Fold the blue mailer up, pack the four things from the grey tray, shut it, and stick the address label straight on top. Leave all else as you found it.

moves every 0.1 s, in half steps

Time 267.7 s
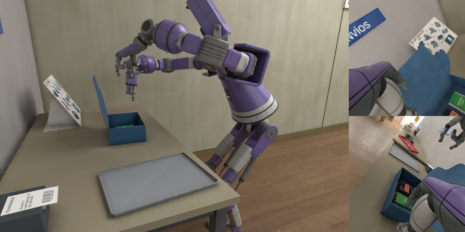C517 R438574575492599491514493401019t516523624i516570624m506544573r490540565e486533656 L441530508485599500598515491023t515480625i515426625m506457574r490460566e532508459

R494522463499488507500t500502500r500500501 L409462532500480509500t501490498i501515497m500500498r500500498e436470566
R494522463499488507500t500507499i500493499m500500501r500500499 L408466530500480509500t500498500i500502500m500500501r501500500e435476573
R493522461498488505500t499500500i499501500m500500501r500500501 L402472531502480508500t501490498i501507498m500500499r500500499e434478585
R495524461498488505500r500500501 L395480535502480508500t499502500i499494501m500500501r500500501
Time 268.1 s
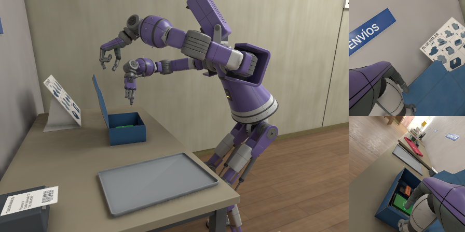C517 R436578567488599490523493403016t515525624i515568625m506543574r490540566e483536649 L422523514481598499598519505013t516473623i516435624m506457573r490460565e519502475

R495524461498488505500t500496501r500500501 L391486536500478509500
R494520465499490507500 L405492532499480507500t499505501
R498512477 L441498521t500502501
hold
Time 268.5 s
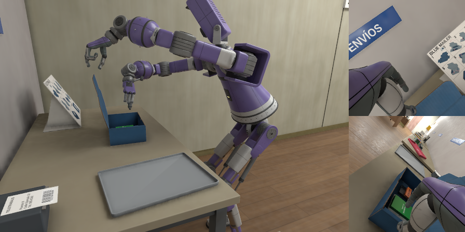C517 R435582561486598489529493405020t515522624i515571625m506543574r490540566e481539643 L406522520478598497596522515020t515478624i515429625m506457574r490460566e507501496

L498498496
L500500496499500503500
hold
hold
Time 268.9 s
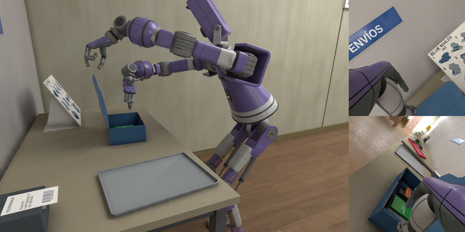C517 R435582561486598489529493405020t515522624i515571625m506543574r490540566e481538643 L406522520477597496596523515020t515478625i515429625m506457574r490460566e507501496

hold
R500500500
hold
L499500498
R501500497
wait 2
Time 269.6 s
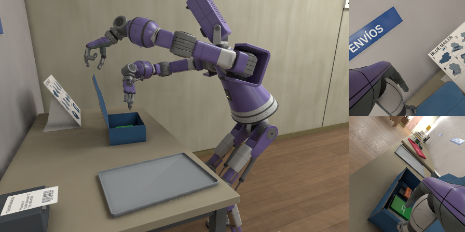C517 R435582561486598488529493405020t515522624i515571625m506543574r490540566e481539643 L406522519477597496596523515020t515478625i515429625m506457574r490460566e507501496

R500502500t500502500 L500504500t500498500
R499518503i500498500 L495524498501500493500t500494500i500504500
R499534503500498500500t500509498i501493499m500500499r500500499 L489548496502500486500
R498542501t500502500i500499500m500500501 L488556499503500483500i500504500
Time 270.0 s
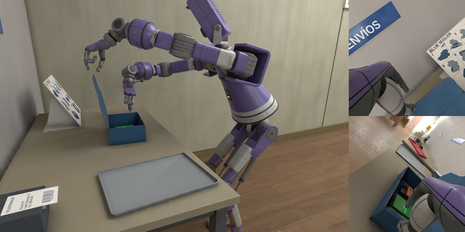C517 R435585561486598488529493405015t515525624i515569625m506543574r490540566e481540643 L405527519482598497597519515014t515473625i515432625m506457574r490460566e506503499

R498542501t500503500i500498500m500500501 L494550501503500488500t500497499
R499544503t501511498i501489498m500500498r500500498 L501542502502500490500t501491498i501508498m500500498r500500498
R499540503t500501500i500499500m500501500r500500501 L504534500t500499500i500501500m500499500r499500500
R500526500t499496501r500500501 L504522503500500496500t500495499i500505499m500500499r500500499
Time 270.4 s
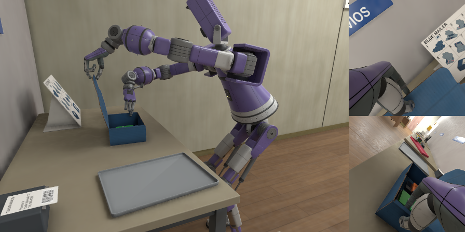C517 R435594561486598488530493405004t516533623i516562624m506543573r490540565e482544642 L405536519489599498598511515005t516467623i516437624m506457573r490460565e504507501

Rt499493501m500500501 Lt499505501i499498501m500500501r500500501
L501500502500500500500t500504501m500500501
hold
hold
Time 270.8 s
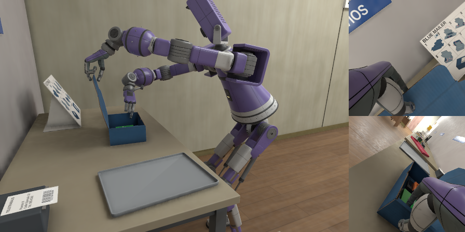C517 R435595561486598488530493405014t515527624i516567625m506544574r490540566e482545642 L405537520489599498598511515010t515471624i515435625m506457574r490460566e504508501

Rt500503500i499499500 Lt500497500i500502500
Rt500505500i499497500 Lt500494500i501505500
Ri500497500
Rt500504500i500496500 Lt500495500i501505500
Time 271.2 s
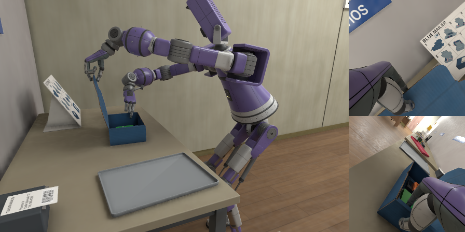C517 R435595561486598488530493405009t515530624i515566625m506543574r490540566e482545642 L405537519489599498598511515005t515467625i516438625m506456574r490460566e504508501

Rt500503500i500496500 Lt500495500i500505500
Rt500503500i500496500 Lt500495500i500505500
Rt500503500i500496500 Lt500495500i500505500
Rt500503500i500496500 Lt500495500i501505500
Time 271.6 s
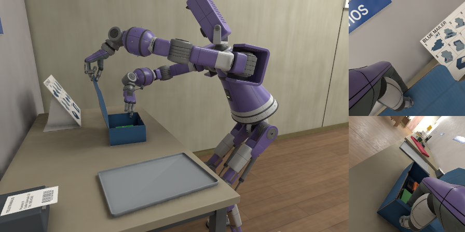C517 R435595561486598488530493405003t515534624i516560625m506543574r490540566e482545642 L405537519489599498598511515000t515461625i516444626m506456574r490460566e504508501

Rt500503500i500496500 Lt500498500i501503500
Rt500504500i500496500 Lt501487495i502512495m500500499r500500499
Rt501504499i501495499 L500500500t502476489i504523488m500500497r500500497
Rt502515494i503484493m500500498r500500498 Lt504469484i506529484
